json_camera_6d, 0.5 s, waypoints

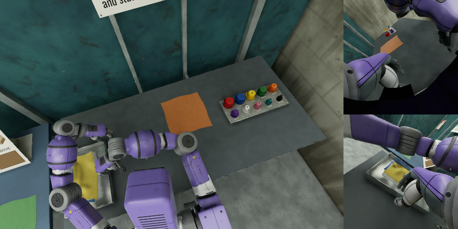R -298 270 888, 8 46 88, -95 30 -7, 28, tips 15 25 125, 24 69 125, 6 68 125, -10 40 66. L -348 128 967, 8 46 88, -95 30 -7, 28, tips 15 -25 124, 24 -68 125, 6 -69 125, -10 -41 66. Base. Camera 989, -8 -46 -88
{"right": {"position": [-0.298, 0.270, 0.888], "rotation": [0.297, 0.834, -0.465, -0.952, 0.298, -0.073], "gripper": 0.028, "thumb": [0.015, 0.025, 0.125], "index": [0.024, 0.069, 0.125], "middle": [0.006, 0.068, 0.125], "ring": [-0.010, 0.040, 0.066]}, "left": {"position": [-0.348, 0.128, 0.967], "rotation": [0.292, 0.836, -0.464, -0.953, 0.296, -0.066], "gripper": 0.028, "thumb": [0.015, -0.025, 0.124], "index": [0.024, -0.068, 0.125], "middle": [0.006, -0.069, 0.125], "ring": [-0.010, -0.041, 0.066]}, "base": [0.000, 0.000, 0.000]}

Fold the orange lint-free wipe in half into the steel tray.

{"right": {"position": [-0.298, 0.270, 0.888], "rotation": [0.297, 0.834, -0.465, -0.952, 0.298, -0.072], "gripper": 0.028, "thumb": [0.015, 0.026, 0.125], "index": [0.024, 0.069, 0.125], "middle": [0.006, 0.068, 0.125], "ring": [-0.010, 0.040, 0.066]}, "left": {"position": [-0.348, 0.129, 0.967], "rotation": [0.292, 0.836, -0.465, -0.953, 0.296, -0.066], "gripper": 0.029, "thumb": [0.015, -0.025, 0.124], "index": [0.024, -0.069, 0.125], "middle": [0.006, -0.069, 0.125], "ring": [-0.010, -0.040, 0.066]}, "base": [0.019, -0.087, 0.000]}
